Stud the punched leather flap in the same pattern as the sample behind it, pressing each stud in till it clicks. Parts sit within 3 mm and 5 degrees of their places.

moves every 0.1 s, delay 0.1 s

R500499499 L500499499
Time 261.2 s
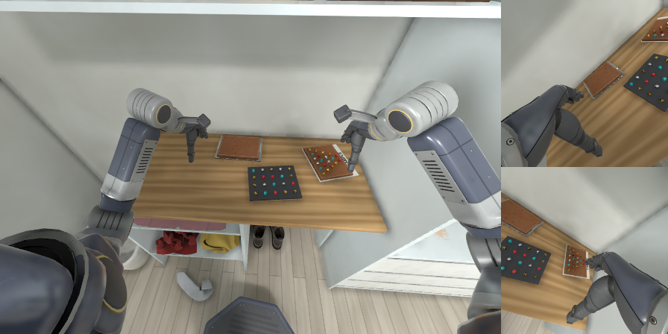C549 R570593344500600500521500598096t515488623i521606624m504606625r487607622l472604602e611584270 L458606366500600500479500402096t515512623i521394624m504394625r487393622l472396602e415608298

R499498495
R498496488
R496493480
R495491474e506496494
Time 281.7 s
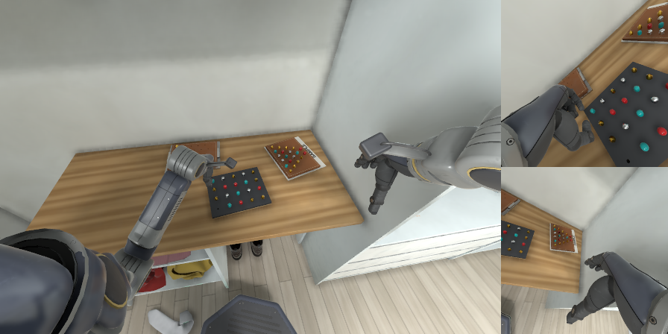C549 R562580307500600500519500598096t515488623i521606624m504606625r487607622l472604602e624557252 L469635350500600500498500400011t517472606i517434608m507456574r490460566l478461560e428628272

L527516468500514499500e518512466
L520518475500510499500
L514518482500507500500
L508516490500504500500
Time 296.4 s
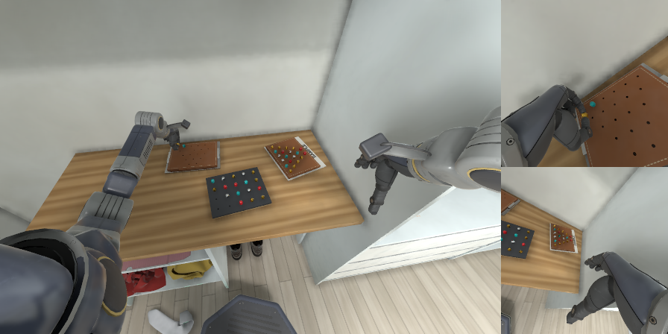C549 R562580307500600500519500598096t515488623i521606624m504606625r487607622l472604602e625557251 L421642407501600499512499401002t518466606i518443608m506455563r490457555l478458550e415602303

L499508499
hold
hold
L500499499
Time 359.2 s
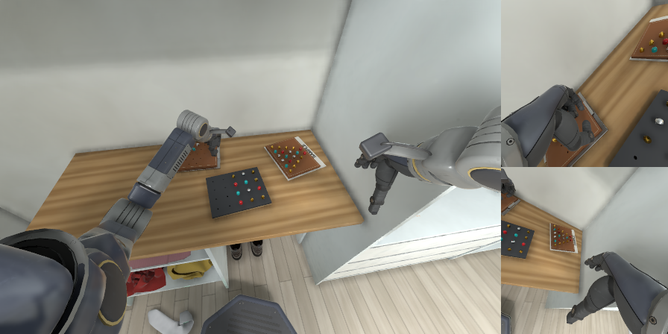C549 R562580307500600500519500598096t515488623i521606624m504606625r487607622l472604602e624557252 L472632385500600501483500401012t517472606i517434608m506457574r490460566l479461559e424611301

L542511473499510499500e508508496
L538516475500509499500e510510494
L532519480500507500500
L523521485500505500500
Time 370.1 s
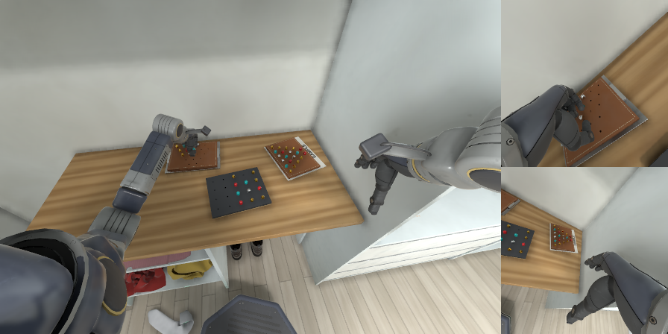C549 R562580307500600500519500598096t515488623i521606624m504606625r487607622l472604602e625557252 L446635392500600501500501400011t517472606i517434608m506456574r490460566l478461559e418611297

L544493469500512500500e506508495
L545495469500512500500e508508495
L544498468499511500500e509507496
L544499468499511499500e510507497
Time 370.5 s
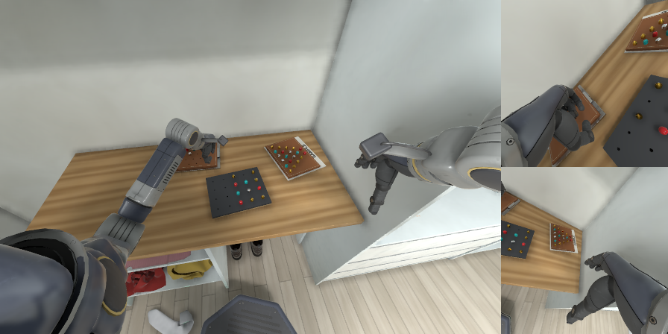C549 R562580307500600500519500598096t515488623i521606624m504606625r487607622l472604602e625557252 L468632376499600501480501402011t517472606i517434608m506456574r490460566l478461559e421615293

L544501469500511499500e510507498
L544503469500511500500
L544505469499511500500
L543508469499511500500
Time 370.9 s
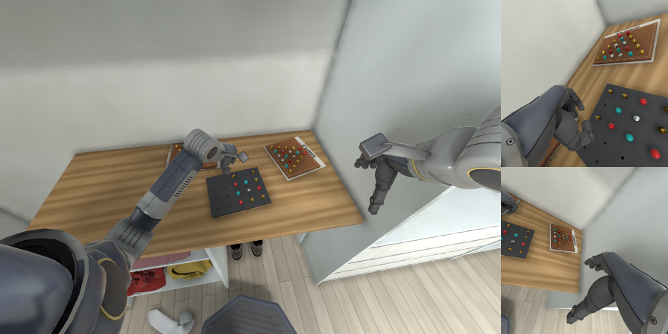C549 R562580307500600500519500598096t515488623i521606624m504606625r487607622l472604602e625557252 L488632362500600501464501407011t517472606i517434608m506456574r490460566l478461559e426618292

L541511470500511500500
L539514472500510499500e511506497
L533517476500509499500e509505496
L525519482500507500500e508506494
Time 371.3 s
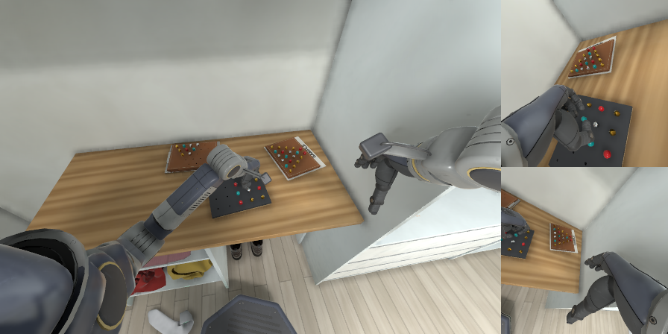C549 R562580307500600500519500598096t515488623i521606624m504606625r487607622l472604602e624557252 L505638349500600500449500414011t517472606i517434608m506456574r490460566l478461559e431621291

L516519487500504500500e506506493
L507516493
L502510497500501499500
L500504499
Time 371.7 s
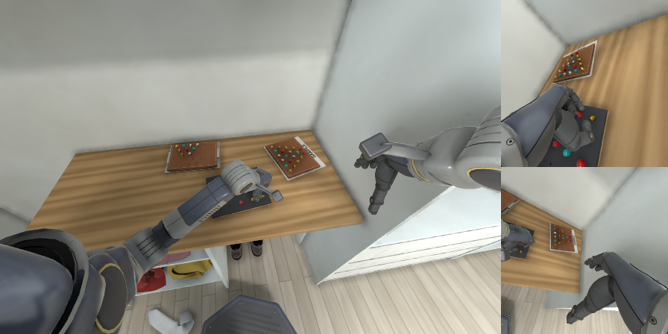C549 R562580307500600500519500598096t515488623i521606624m504606625r487607622l472604602e624557252 L511645345500600501445500416011t517472606i517434608m506456574r490460566l478461559e433623288

hold
hold
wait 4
L498500500
hold
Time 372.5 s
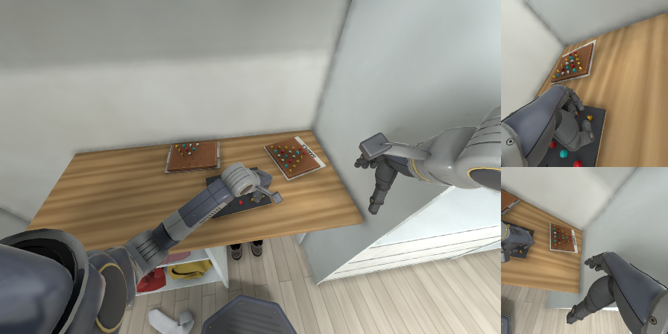C549 R562580307500600500519500598096t515488623i521606624m504606625r487607622l472604602e624557252 L512646345500600500444501417011t517472606i517434608m506456574r490460566l478461559e432624287

hold
hold
L499507499
L499515499t500496500i500504500
L500513499t500495500i501505500
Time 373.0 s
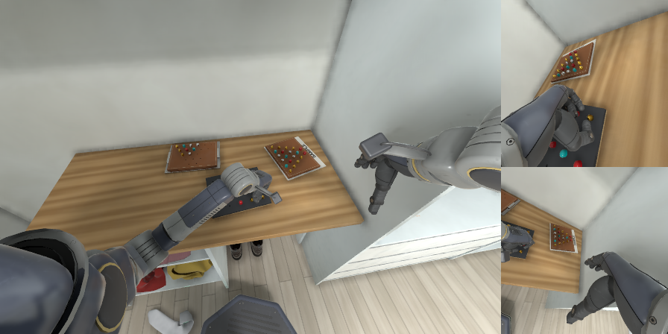C549 R562580307500600500519500598096t515488623i521606624m504606625r487607622l472604602e624557252 L511649345500600500444500417011t517472606i517435608m506456574r490460566l478461559e432625285

L500508499i501505500
Li501505500
L499501499t500499500i500505500
Lt500498500i500505500
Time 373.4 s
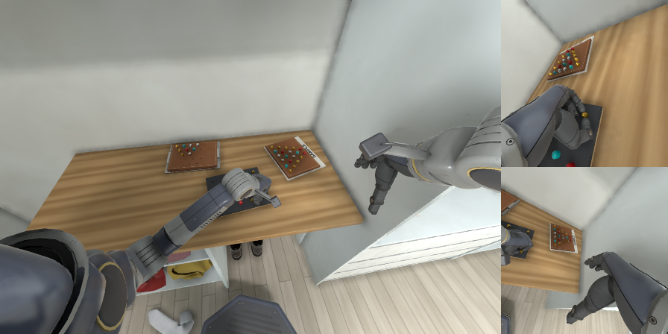C549 R562580307500600500519500598096t515488623i521606624m504606625r487607622l472604602e624557252 L512652345500600501444501417003t517467606i519441608m506456574r490460566l478461559e433625284

Lt500500499i500502499
L499497499t501495497i501504497m500500497r500500498l501499498
L498492499t502491495i502508495r500500497
L497485501500498500500t501491495m500500497r500500497l501499497
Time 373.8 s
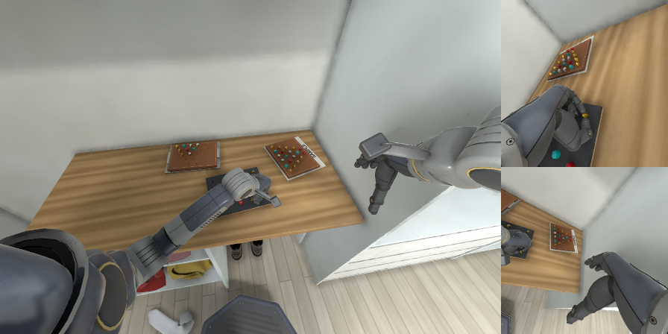C549 R562580307500600500519500598096t515488623i521606624m504606625r487607622l472604602e624557252 L511651345500600500444500417002t518466606i519443607m507456573r490460565l479461558e433625285

L494481503500496500500t501490496i502510495m500500497r500500497
L488480506500492500500m500500497r500500497l500500498
L481481509500489500500m500500497r500500497l500500498
L476484512500486500500t501490495m500500497r500500497l500500498e495495507
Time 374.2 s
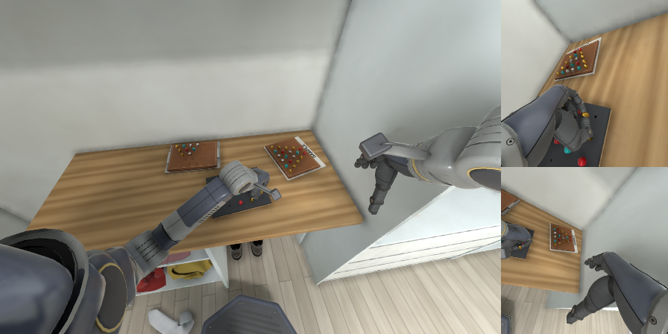C549 R562580307500600500519500598096t515488623i521606624m504606625r487607622l472604602e624557252 L509644346500600500450500413001t518466606i520443608m507456569r490460562l479460556e433624287

L473486514500483500500
L472488515500482500500m500500497r500499497l500499498
L472490515500483500500
L473491515500483500500m500500497l500499498
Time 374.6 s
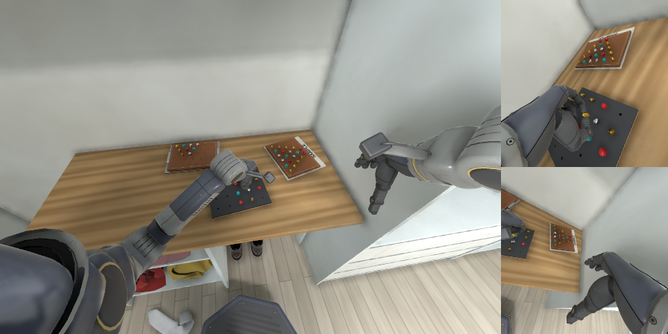C549 R562580307500600500519500598096t515488623i521606624m504606625r487607622l472604602e624557252 L497638353500600500473500404001t518466606i520443608m507456566r490460559l479460553e431622289

L472492515500482501500m500499498r500499499
L472494514500482501500
L473496514500483500500e497495506
L472496515500483500500r499499499e496494507
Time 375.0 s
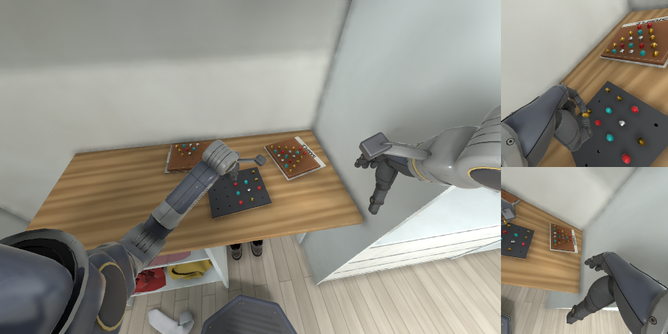C549 R562580307500600500519500598096t515488623i521606624m504606625r487607622l472604602e624557252 L485635360500600500500500400002t518466606i520443608m507455563r490459557l478459551e431621291

L472496515500483500500e498494507
L472497514500483500500e499495507
L472498515500482501500e499495508
L472498515500482501500e499494508
